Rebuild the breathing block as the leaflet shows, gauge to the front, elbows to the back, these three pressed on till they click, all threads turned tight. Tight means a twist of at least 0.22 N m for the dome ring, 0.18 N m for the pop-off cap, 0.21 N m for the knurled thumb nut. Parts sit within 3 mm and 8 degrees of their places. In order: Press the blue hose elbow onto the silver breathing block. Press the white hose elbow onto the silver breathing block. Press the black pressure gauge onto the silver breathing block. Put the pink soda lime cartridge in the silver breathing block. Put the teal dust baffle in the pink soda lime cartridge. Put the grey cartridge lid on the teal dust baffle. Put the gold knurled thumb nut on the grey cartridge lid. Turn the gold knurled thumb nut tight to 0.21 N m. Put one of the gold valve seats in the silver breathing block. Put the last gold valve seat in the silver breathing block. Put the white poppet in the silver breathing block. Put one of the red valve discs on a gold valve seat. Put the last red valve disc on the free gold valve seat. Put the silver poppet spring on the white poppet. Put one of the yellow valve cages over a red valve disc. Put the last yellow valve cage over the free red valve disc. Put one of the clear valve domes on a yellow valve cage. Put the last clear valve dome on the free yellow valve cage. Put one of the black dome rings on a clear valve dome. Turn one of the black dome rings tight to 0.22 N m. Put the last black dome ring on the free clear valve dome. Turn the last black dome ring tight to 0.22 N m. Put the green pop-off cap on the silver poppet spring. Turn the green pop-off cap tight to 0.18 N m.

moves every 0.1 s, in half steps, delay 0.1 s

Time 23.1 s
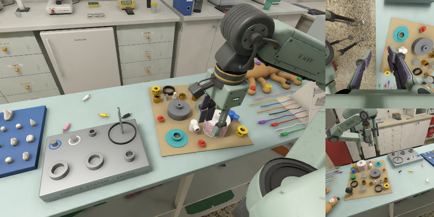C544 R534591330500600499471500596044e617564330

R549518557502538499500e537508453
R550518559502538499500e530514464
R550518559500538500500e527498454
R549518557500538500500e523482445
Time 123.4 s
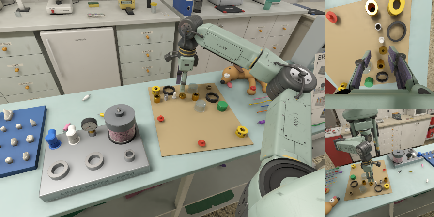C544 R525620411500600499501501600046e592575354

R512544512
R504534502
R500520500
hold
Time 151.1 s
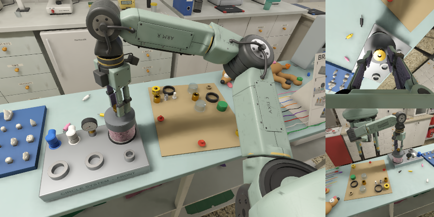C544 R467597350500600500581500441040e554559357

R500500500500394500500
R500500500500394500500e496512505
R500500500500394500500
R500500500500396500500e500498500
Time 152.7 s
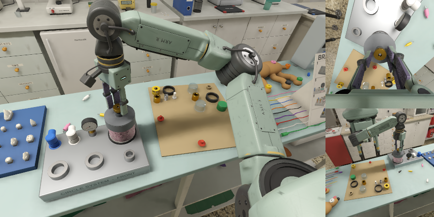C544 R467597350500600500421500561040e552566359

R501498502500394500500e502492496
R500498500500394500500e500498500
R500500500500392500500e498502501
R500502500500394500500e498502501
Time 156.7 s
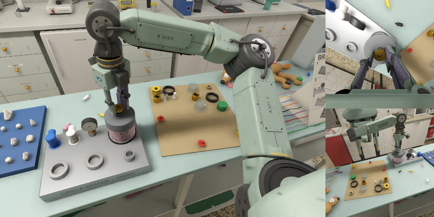C544 R466598350500600501569500572030e554557355

R504500500498610501500e501504502
R504500500500610500500e503496498
R503498501499610498500e501502502
R503498501499610498500e501494497
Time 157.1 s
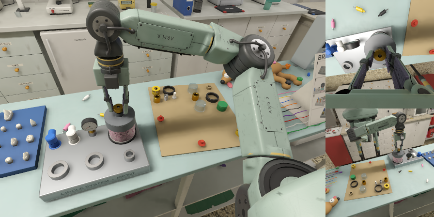C544 R466598350500600500600500503030e555557356

R502498499499610498500e500502500
R502498499500606500500e502492496
R502498499500590500500
R502498499499568498500
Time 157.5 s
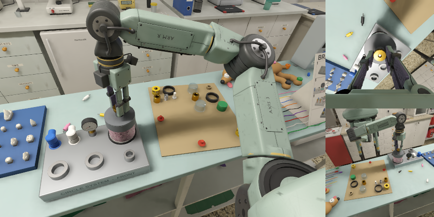C544 R466598350500600500572500431030e555557355

R502498499499540498500
hold
R502498499500502500500
hold
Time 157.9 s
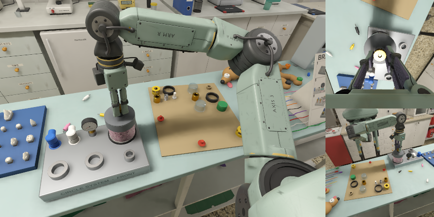C544 R467598350500600500547500411030e556553353

R502498499500500500510
R502498499500500500509
hold
hold
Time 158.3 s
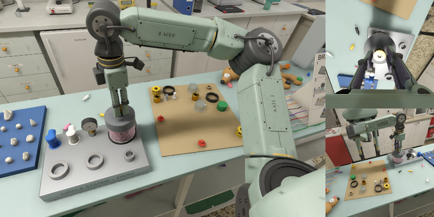C544 R467597350500600500546500411040e556553353

R498502501500498500500
R500502500500482500500
R500500500500460500500
R500500500500432500500
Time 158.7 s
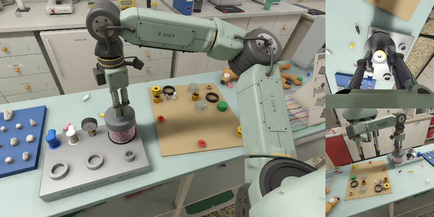C544 R467598350500600500554500416040e556553354

R500500500500410500500e489540520
R500500500500396500500
R498500501500394500500
R500500500500392500500
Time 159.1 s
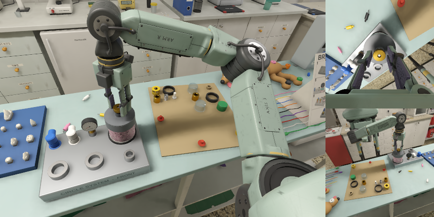C544 R467598350500600500594500466040e554560357

R500500500500392500500
R500500500500394500500e498510504
R500500500500392500500
R500500500501392502500e501494497
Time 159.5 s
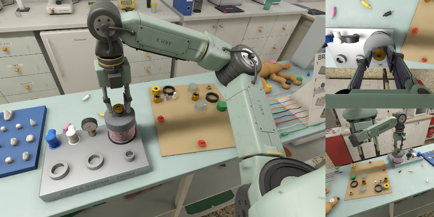C544 R467598350500600500591500542040e552566359

R500500500501394502500
R500500500502394499500e502490496
R500500500500394500500
R500500500500394500500e502496499
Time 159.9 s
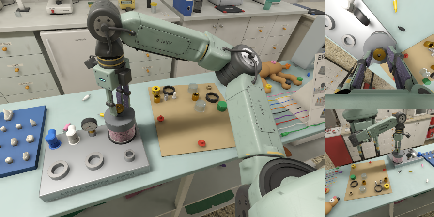C544 R467598350500600500535500594040e552566359

R500502500500394500500e500500500
R500500500500392500500e500500500
R500500500500394500500e500500500
R500500500500392500500e502498499
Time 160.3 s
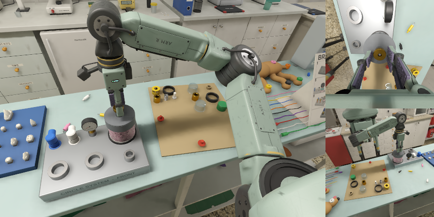C544 R467598350500600500459500591040e552566359

R500500500500394500500e503496498
R500500500500392500500
R500498500500396500500e500500500
R500500500500392500500e500500500
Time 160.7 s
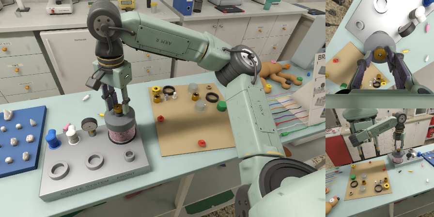C544 R467598350500600500407500537040e552566360

R500500500501392502500e505490497
R499500498500394500500
R500500500500396500500e502498499
R500500500500394500500e500500500
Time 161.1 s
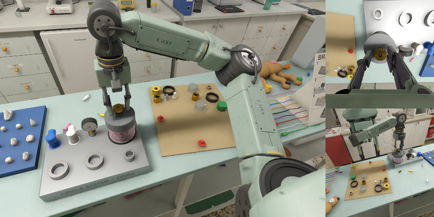C544 R467598350500600500408500461040e552566360

R501500502500394500500e500502500
R500500500500410500500e503496498
R500500500500432500500
R500498500500462500500
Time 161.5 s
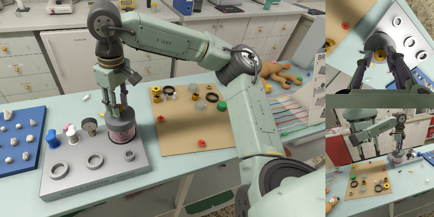C544 R467598350500600500454500411040e552566359

R500500500500486500500
hold
R500500500500500500480
hold
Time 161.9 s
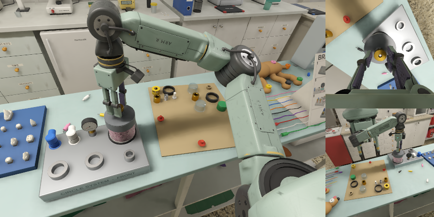C544 R467598350500600500464500407040e552566360

hold
hold
hold
hold
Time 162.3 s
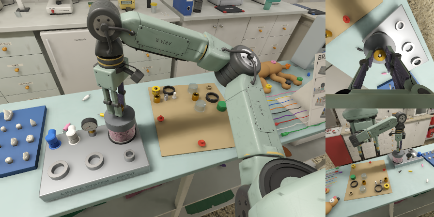C544 R467598350500600500464500407031e551566360

hold
hold
hold
R501500502500518500500
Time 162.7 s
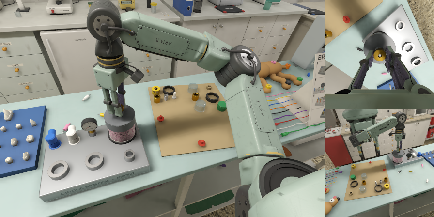C544 R467598350500600500465500407031e551566360

R501500502500542500500
R501500502500572500500
R501500502500594500500e512462484
R501500502500608500500
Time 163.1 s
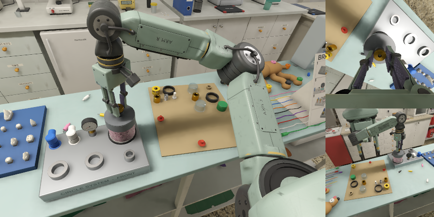C544 R467598350500600500434500425030e552564359

R501500502500612500500e510466485
R501500502500612500500e503486494
R501500502500610500500e501494497
R502500503499612498500e499498498
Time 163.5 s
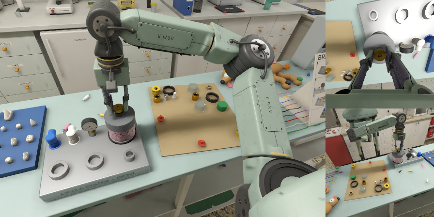C544 R466598350500600500400500493030e555558356

R502500503499614498500e501496497
R502500503499610498500e500500500
R502500503499610498500e499496498
R504500502499612498500e500498500
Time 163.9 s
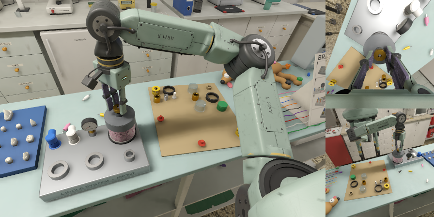C544 R466598350499600500425500566030e555557356

R504500502499614498500e498506504
R504500502499614498500e500500500
R504500502499610498500e498502501
R504500502499612498500e500500500
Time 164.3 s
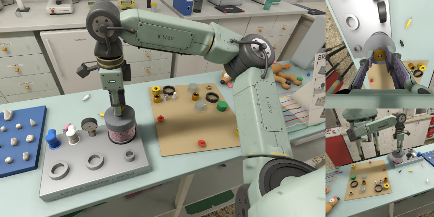C544 R466598350499600501496499600030e555557356

R504500502497610499500e499506503
R504500500497612499500e502498499
R504500500497610499500e501504502
R504500500497612499500e503496498
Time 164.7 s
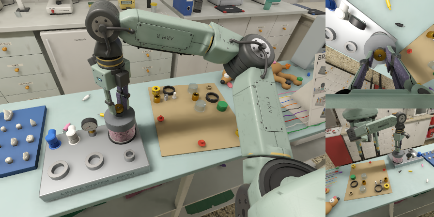C544 R466598350500600501568499573030e554557356

R504500500497610499500e501504502
R504500500498596501500
R504500500498572501500e505494497
R503500498498550501500e503502501
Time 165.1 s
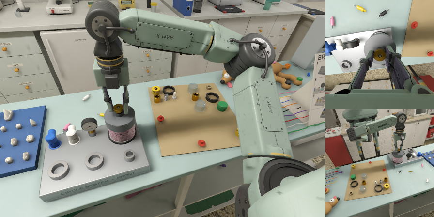C544 R466598350500600501599500511030e554557355

R502500499498536501500e498518508
R502500499498530501500
R502500499500528500500
R502500499500528500500
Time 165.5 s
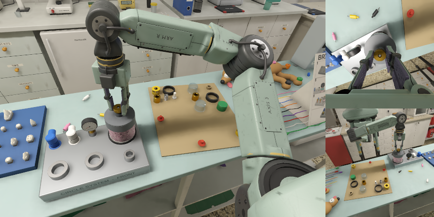C544 R466598350500600500599500485030e554558356

R502500499500528500500e504498500
R502500499500528500500
R502500499500528500500e502506503
R502500499500530500500e500516507
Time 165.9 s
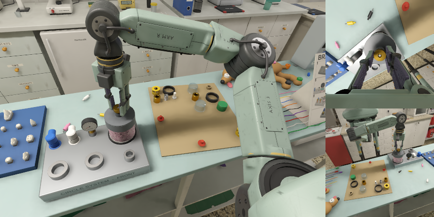C544 R466598350500600500594500466030e554557355

R502500499500528500500
R502500499500522500500
R502500499500516500500
R502500499500514500500
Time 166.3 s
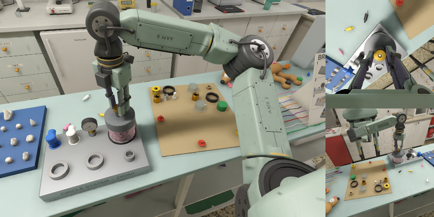C544 R466598350500600500588500452030e554558356

R500500500500496500500
hold
hold
hold
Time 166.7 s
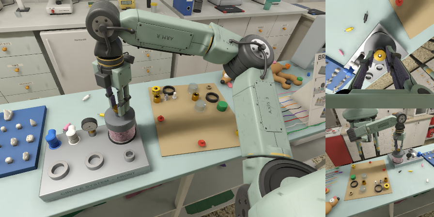C544 R466598350500600500588500452030e554558356

hold
R500500500500508500500
R500500500500516500500
R500500500500516500500
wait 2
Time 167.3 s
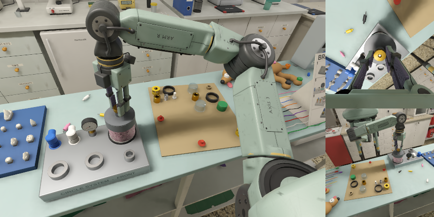C544 R466598350500600500585500447030e554557355

hold
hold
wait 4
R500500500500502500511
hold
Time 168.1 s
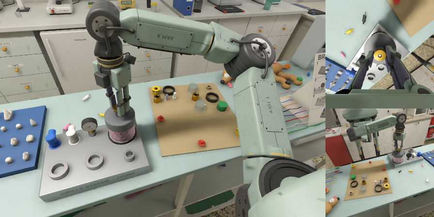C544 R466598350500600500584500446030e554557355

hold
hold
hold
hold
